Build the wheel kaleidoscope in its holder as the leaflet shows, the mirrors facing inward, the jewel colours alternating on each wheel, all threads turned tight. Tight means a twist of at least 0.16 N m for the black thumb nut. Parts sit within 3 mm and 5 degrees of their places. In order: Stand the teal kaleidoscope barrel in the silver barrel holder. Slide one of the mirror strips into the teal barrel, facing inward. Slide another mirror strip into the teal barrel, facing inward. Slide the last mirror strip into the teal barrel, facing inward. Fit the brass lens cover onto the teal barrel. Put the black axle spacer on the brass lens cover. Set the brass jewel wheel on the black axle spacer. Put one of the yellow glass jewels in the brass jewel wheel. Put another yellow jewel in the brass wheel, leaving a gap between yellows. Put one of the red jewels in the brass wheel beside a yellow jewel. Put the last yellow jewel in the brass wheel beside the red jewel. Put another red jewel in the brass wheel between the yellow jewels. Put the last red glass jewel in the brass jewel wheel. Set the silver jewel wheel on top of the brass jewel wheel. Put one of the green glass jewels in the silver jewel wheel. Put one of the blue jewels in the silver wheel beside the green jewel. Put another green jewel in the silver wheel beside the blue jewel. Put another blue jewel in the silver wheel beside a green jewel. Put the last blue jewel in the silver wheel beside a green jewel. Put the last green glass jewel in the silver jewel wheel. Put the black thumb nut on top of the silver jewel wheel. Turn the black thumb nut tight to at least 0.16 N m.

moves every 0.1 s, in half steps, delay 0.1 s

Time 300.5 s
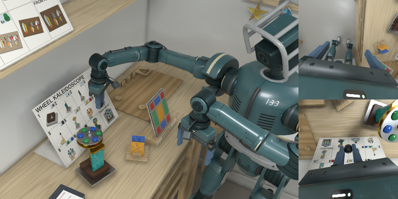C536 R463727541500600499475499403024e517686590 L553704453501600500431501573110e614665412

R481490378498436500500e464504398
R481490386498438500500e472498398
R486492406500448502500e482494415
R491498430500462502500
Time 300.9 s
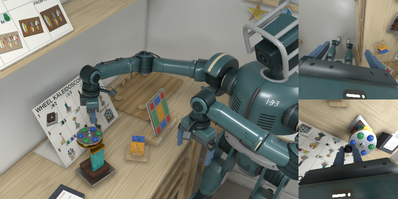C536 R459725514501600499524499403024e509687567 L553704453501600500431501573110e614665412

R493508461500480502500
R497516487
R499514498500498500500
hold
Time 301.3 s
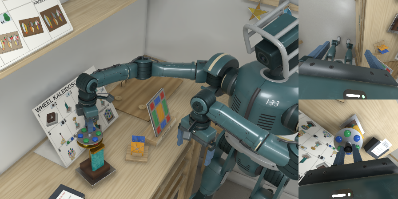C536 R457726504500600499541499409024e507687558 L553704453501600500431501573110e614665412

hold
hold
hold
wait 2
R500504502
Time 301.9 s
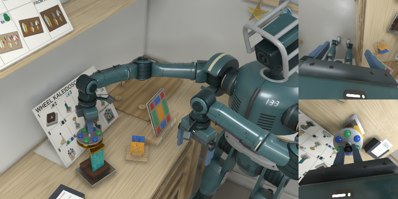C536 R457727504500600499541500409024e507687557 L553704453501600500431500573110e614665412

R500506502498500500500
R500508502
R500506500
R500504500
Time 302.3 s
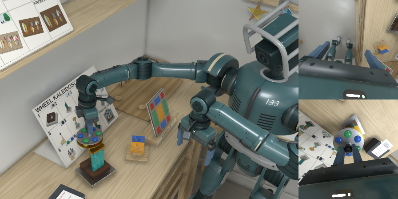C536 R457728504500600499541499409024e507688558 L553704453501600500431501573110e614665412

hold
hold
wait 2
R500502500500510500500
R500504500500524500500
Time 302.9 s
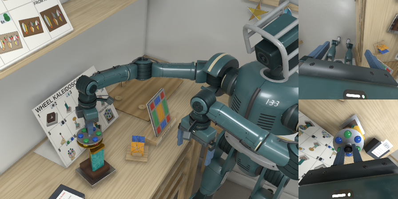C536 R457728504500600499541499409024e507688558 L553704453501600500431500573110e614665412

R500504500500548500500
R500502500500574500500
R500502500500592500500
R500502500500602500500
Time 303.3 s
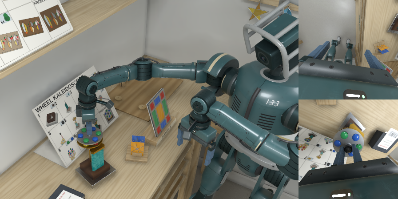C536 R457729504500600499507499400024e507689558 L553704453501600500431500573110e614665412

R500502500500606500500e500500500
R500502500500608500500
R500502500500608500500
R500502500500608500500
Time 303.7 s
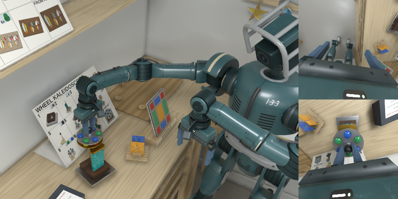C536 R457729504500600499433499426024e507689558 L553704453501600500431500573110e614665412

R500502500500606500500e501502502
R500502502500608500500
R500502502500608500500
R500502500502608500500
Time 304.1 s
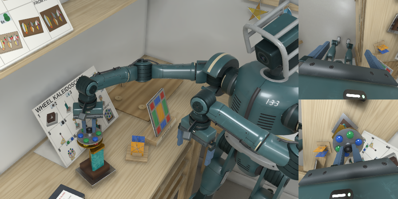C536 R457729504500600498400500498024e507690558 L553704453501600500431500573110e614665412

R500502500502608500500e500502498
R500502500500608500500
R500500500500608500500
R500500500500608500500
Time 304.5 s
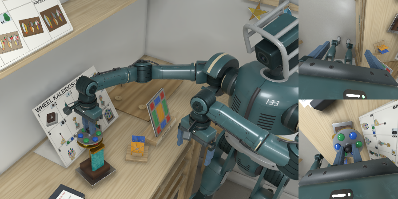C536 R457729504500600499430501571024e508691557 L553704453501600500431500573110e614665412

R500500500500608500500e500502500
R500500500500608500500
R502500500500608500500
R502500500500608500500
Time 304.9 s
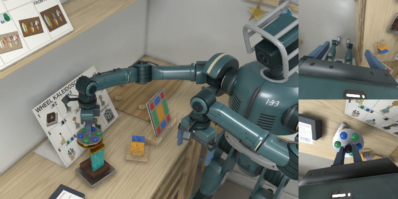C536 R457729504500600499504501600024e508692557 L553704453501600500431501573110e614665412

R500500500500606500500e500500500
R500500500500606500500
R500500500500608500500
R500500500500608500500
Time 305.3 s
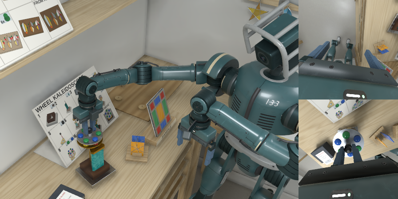C536 R457729504500600499575501566024e508693557 L553704453501600500431500573110e614665412

R500500500500608500500
R500500500500606500500e500500500
R500496500500590500500
R500494500500570500500
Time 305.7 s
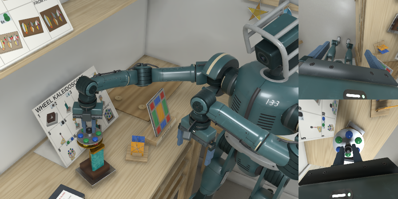C536 R457729504500600499600500491024e508694556 L553704453501600500431500573110e614665412

R500492500500538500500
R500492500500512500500
hold
hold
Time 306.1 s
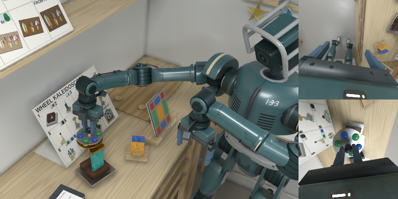C536 R457729504500600499591499459024e508694556 L553704453501600500431501573110e614665412

hold
R502498500
hold
hold
hold
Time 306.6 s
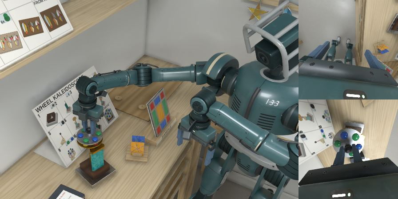C536 R457729504500600499591499459024e508694556 L553704453501600500431501573110e614665412

R500500500
hold
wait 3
R500496500500492500510
R500494500500478500507
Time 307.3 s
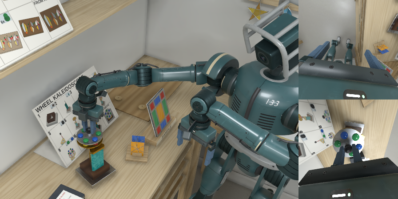C536 R457729504500600499591499459024e508694556 L553704453501600500431500573110e614665412

R500494500500450500500
R502498500500424500500
R500500500500404500500
R500502500500392500500
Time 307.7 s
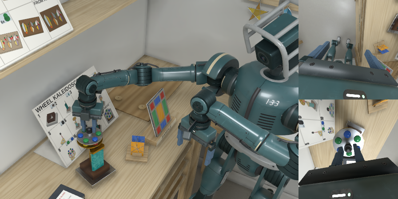C536 R457728504500600499600500494031e508694556 L553704453501600500431500573110e614665412

R500502500500390500500
R500500500500390500500e500490506
R500500500500388500500
R500500500500390500500
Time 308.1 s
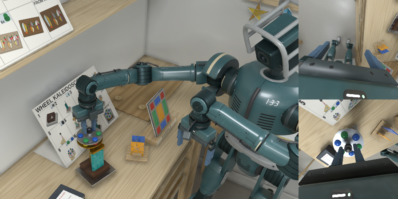C536 R457728504500600499572501569031e508692556 L553704453501600500431500573110e614665412

R500500500500390500500
R500500500500390500500
R500500500500388500500
R500500502502388500500
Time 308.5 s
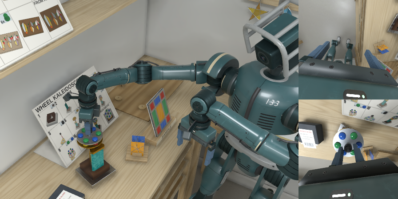C536 R457728504500600499497501600031e508692557 L553704453501600500431500573110e614665412

R500502502502388500500e499490504
R500502500500390500500
R500500500500390500500
R500500500500388500500
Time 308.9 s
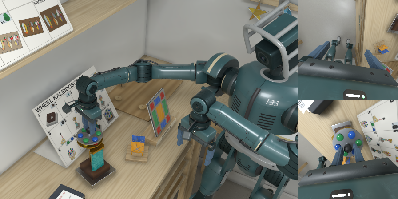C536 R457729505500600499423501564031e508690557 L553704453501600500431500573110e614665412

R500500500500388500500
R500500500500390500500
R500500500500390500500
R500500500500388500500e498488501
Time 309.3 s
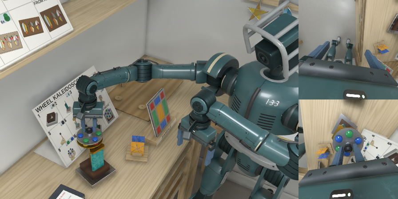C536 R457729505500600499401500486031e508690558 L553704453501600500431500573110e614665412

R500500500500388500500
R500500500500390500500
R500500498500390500500
R500500498500390500500
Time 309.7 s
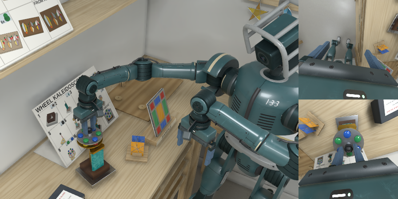C536 R457729505500600498445499416031e507689558 L553704453501600500431500573110e614665412

R500500500500388500500
R500500500500392500500
R500500500500408500500
R500500500500430500489
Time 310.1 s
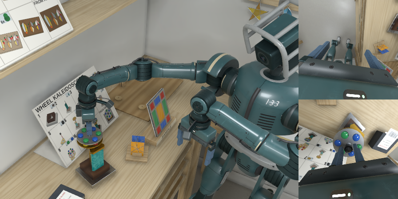C536 R457729504500600499525499403031e507688558 L553704453501600500431500573110e614665412

R500500500500470500500
R500500500500510502500e499494504
R500500500500548502500
R500500500500578500500
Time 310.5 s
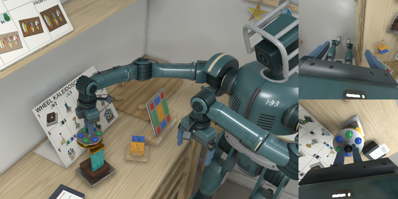C536 R457729504500600499549499413023e507688558 L553704453501600500431500573110e614665412

R500500500500596500495
R500500500500606500500
R500500502500612500500e500500500
R500500502500612500500
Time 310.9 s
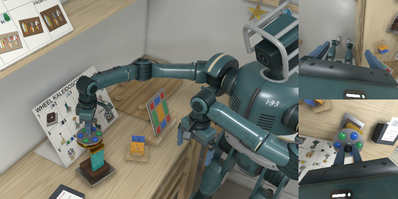C536 R457729504500600499483499401023e507689558 L553704453501600500431500573110e614665412

R500500502500612500500
R500500500500612500500
R500500500500610500500e500498500
R500500500500610500500
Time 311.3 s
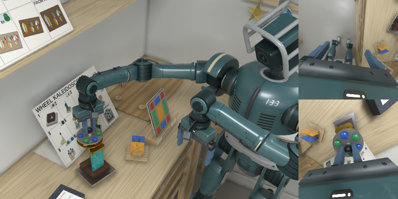C536 R457729504500600499415499448023e507690558 L553704453501600500431500573110e614665412

R500500500500612500500
R500500500500612500500
R500500500500612500500
R500500500500612500500
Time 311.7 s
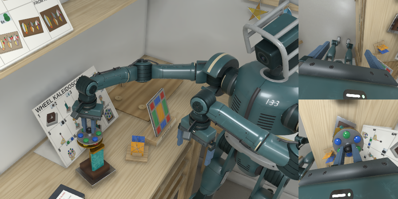C536 R457729504500600499404500529023e507690557 L553704453501600500431501573110e614665412

R500500500500610500500e500500500
R500500500500610500500
R502500500500612500500
R502500500500612500500
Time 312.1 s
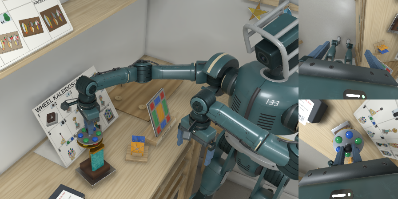C536 R457729504500600499458501591023e508691557 L553704453501600500431500573110e614665412

R502500500500610500500
R502500500500612500500e500504500
R500500500500612500500
R500500500500612500500
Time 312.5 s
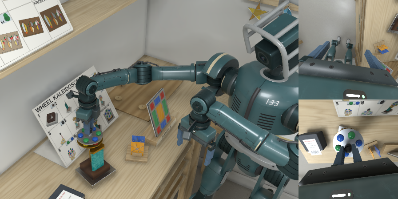C536 R457729504500600499540501591023e508692557 L553704453501600500431501573110e614665412

R500500500500610500500e500504498
R500500500500610500500
R500500500500610500500
R500500500500608500500e500500500
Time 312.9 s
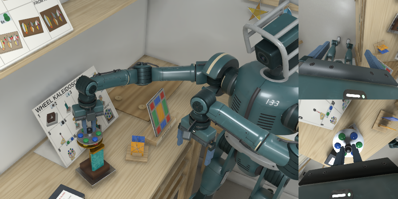C536 R457729504500600499595500531023e508694556 L553704453501600500431500573110e614665412

R500500500500594500500
R500500500500572500500
R500500500500540500500
hold
